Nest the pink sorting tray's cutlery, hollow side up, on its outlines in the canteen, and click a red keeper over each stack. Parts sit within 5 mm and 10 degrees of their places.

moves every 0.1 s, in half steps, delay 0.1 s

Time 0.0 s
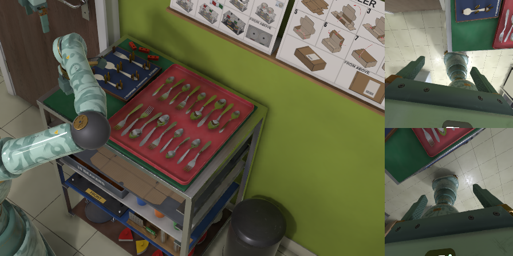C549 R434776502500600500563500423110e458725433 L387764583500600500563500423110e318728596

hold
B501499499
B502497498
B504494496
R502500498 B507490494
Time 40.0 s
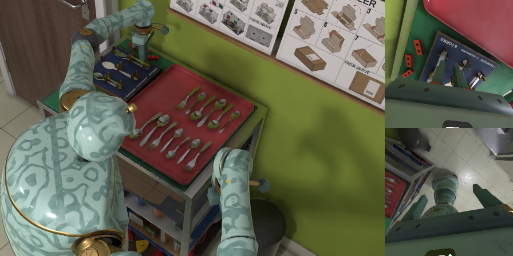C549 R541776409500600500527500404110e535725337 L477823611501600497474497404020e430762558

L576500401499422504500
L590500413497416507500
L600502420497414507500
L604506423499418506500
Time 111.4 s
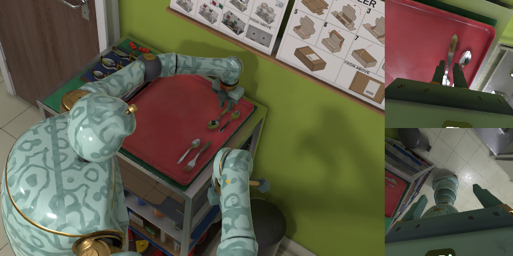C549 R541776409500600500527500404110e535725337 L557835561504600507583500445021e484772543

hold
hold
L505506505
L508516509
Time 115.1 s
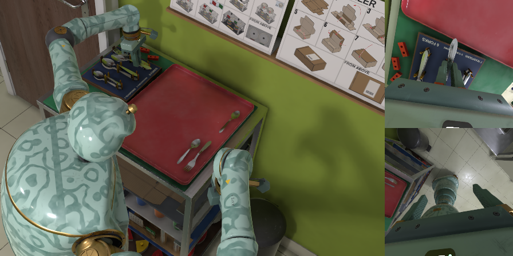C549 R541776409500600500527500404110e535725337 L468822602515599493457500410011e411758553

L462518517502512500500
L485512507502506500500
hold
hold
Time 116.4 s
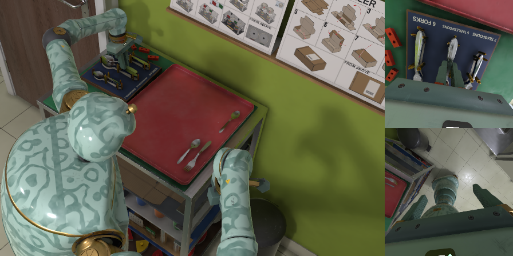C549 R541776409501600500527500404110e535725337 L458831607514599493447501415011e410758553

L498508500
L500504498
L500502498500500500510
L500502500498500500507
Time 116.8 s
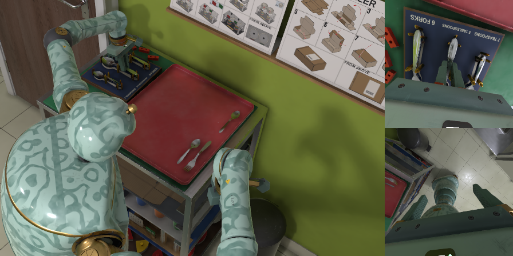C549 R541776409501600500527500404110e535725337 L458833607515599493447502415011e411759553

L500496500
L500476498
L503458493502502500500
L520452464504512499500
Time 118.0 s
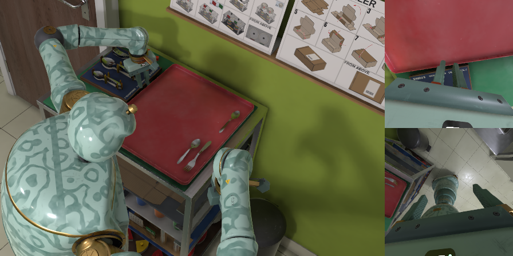C549 R541776409500600500527500404110e535725337 L480823570512599499412510454018e405756551

L567502395511556502500
L567500395511554502500
L567498393511554504500
L567500393509552505500
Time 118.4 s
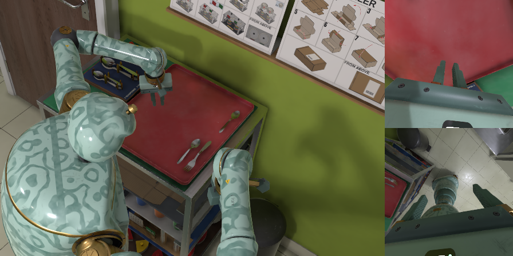C549 R541776409501600500527500404110e535725337 L495823547510599504401511494018e418759556

L567500395509550505500e615528510
L567502395509546505500e626522500
L563508398507544505500
L555530407505538505500
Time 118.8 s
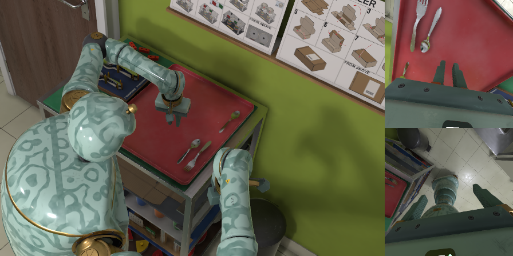C549 R541776409501600500527500404110e535725337 L510823524509599508406505533018e444766558

L544550425505530503500
L525554455504520501500
L509544484502512502500
L502526498500506500500
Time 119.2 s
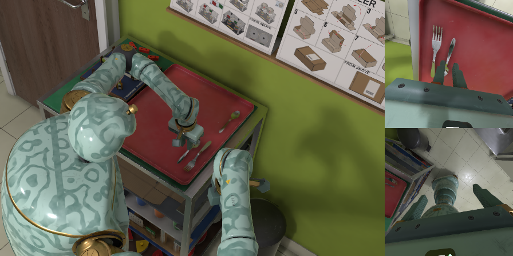C549 R541776409500600500527500404110e535725337 L520832508507599511416500555018e465773553

L498508500
hold
hold
L496510501
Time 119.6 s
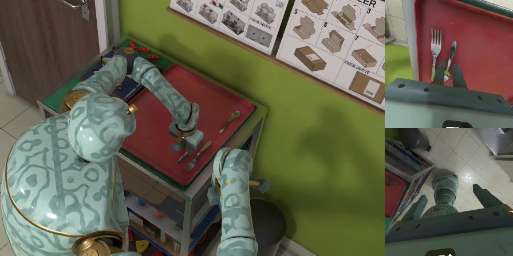C549 R541776409501600500527500404110e535725337 L520835508508599511418500557018e465775553

L494522501
L496524501
L498520500
L500516498
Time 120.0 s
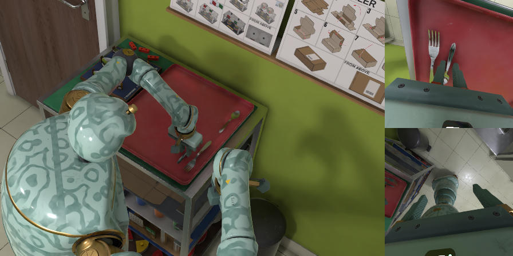C549 R541776409500600500527500404110e535725337 L519839508508599511418500557018e464777553

L500510498
L498504500
L498500500500500500488
hold
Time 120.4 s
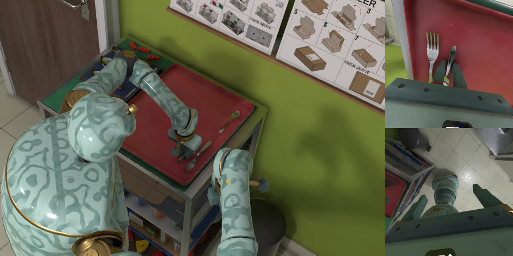C549 R541776409500600500527500404110e535725337 L519842508508599510418500557018e464778552

L500500500
hold
L500496500
L500478500500500500497
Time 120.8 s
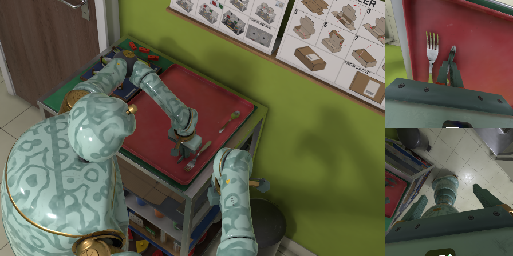C549 R541776409500600500527500404110e535725337 L519842508508599510418500557008e464778552

L498456502500498500500
L490432510498488500500
L477418522496478499500
L456430550496470499500
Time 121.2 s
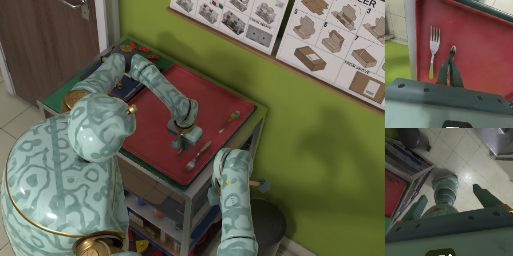C549 R541776409500600500527500404110e535725337 L518830509507599510414501552008e463773554

L434454576496462501500
L420476589496454501500
L416492592494450501500
L416500592494448501500
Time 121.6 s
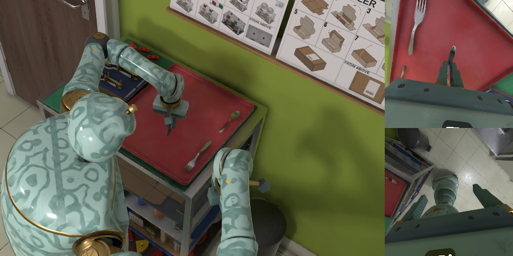C549 R541776409500600500527500404110e535725337 L503822526505600508403503523008e442765558

L418500589496446501500
L418500591496446501500
L416500592496444503500
L416500590496444503500e422482469
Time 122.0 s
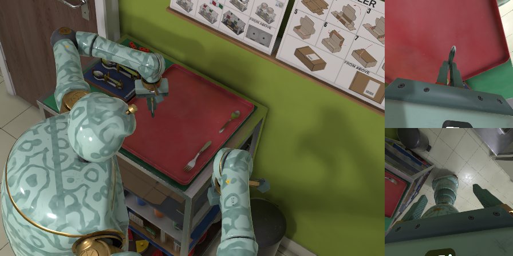C549 R541776409500600500527500404110e535725337 L483822548502600505403503476008e411758553

L418498589498444502500e434486469
L420498591498446502500e444488471
L418498589498448502500e455488473
L418500589500452502500e468490479
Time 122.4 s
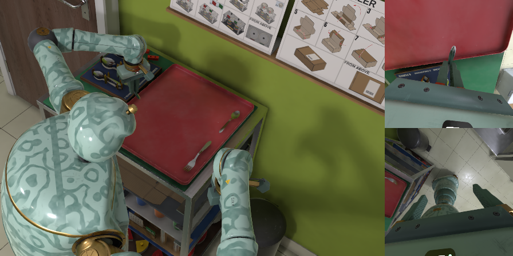C549 R541776409500600500527500404110e535725337 L468822566499600502418501443008e400756548

L420500589501456504500e475494484
L425504584501462504500e486496490
L432510575500468502500e493502495
L452516553500480502500
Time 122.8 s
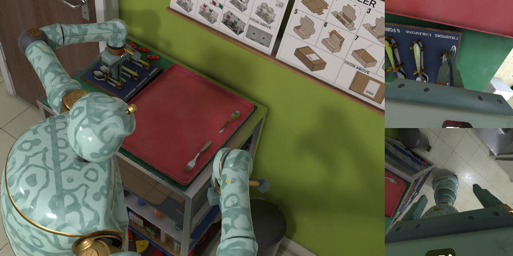C549 R541776409500600500527500404110e535725337 L450823585497600501441499419008e394754544

L473518531500488502500
L490512512
L498504502
hold
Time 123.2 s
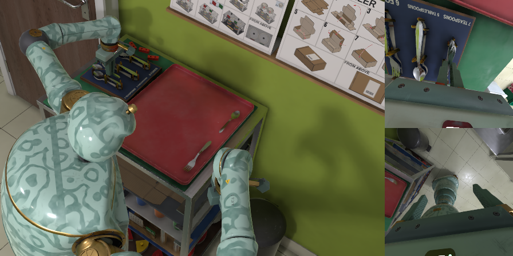C549 R541776409501600500527500404110e535725337 L445826591496600500448498415008e395755544

hold
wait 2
L504500497
hold
hold
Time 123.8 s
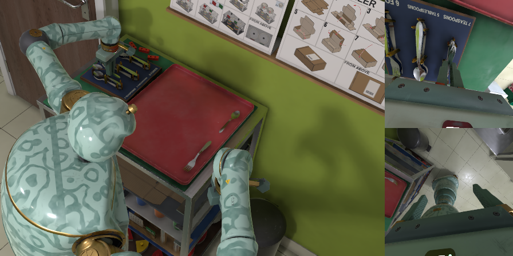C549 R541776409501600500527500404110e535725337 L445826591496600500447498415008e395755544

hold
L500510500
L500520498502500500500
L500520500
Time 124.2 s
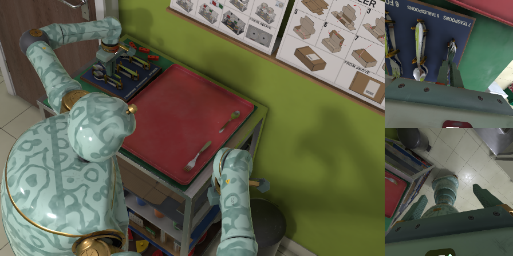C549 R541776409501600500527500404110e535725337 L446827591496600500447498415008e395755545

L498518500
L498516500
L498516500
L500512500
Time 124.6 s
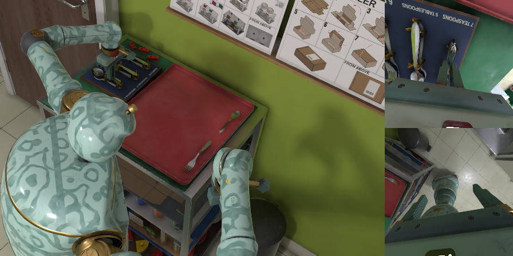C549 R541776409501600500527500404110e535725337 L446832591496600501447499415008e395756545

L500508498
L500506498
L500502500500500500510
hold
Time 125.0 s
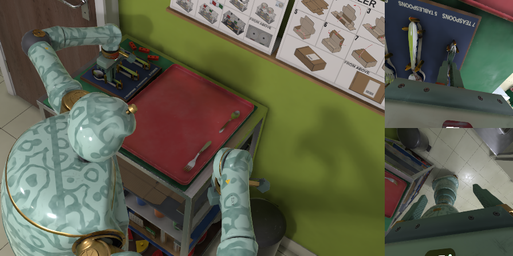C549 R541776409501600500527500404110e535725337 L446834591496600501447499415008e396756545

hold
hold
L500496498
L500476498
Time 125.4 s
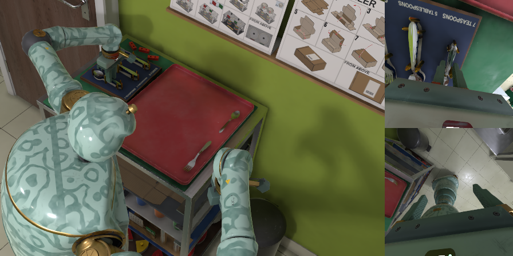C549 R541776409500600500527500404110e535725337 L446834591496600501447499415018e396756545

L506456497500502500500
L540450483500512500500e507500505
L576456469500524500500
L603474460500534498500
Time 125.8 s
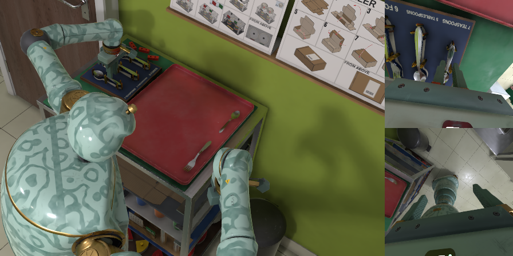C549 R541776409501600500527500404110e535725337 L449826589496600501444499417018e396755545

L614492454500540498500
L620500453502544498500
L620500453502548498500
L617500451502552498500
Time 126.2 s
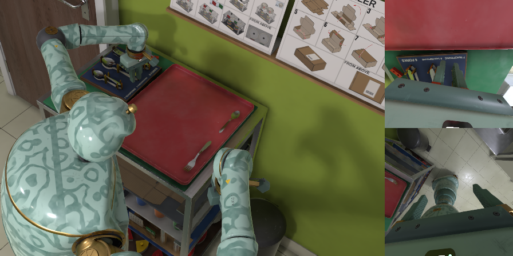C549 R541776409501600500527500404110e535725337 L474823580498600503422500437018e408757552

L619500451502554498500
L619500451504554497500
L618500453504556497500
L618500453504556499500
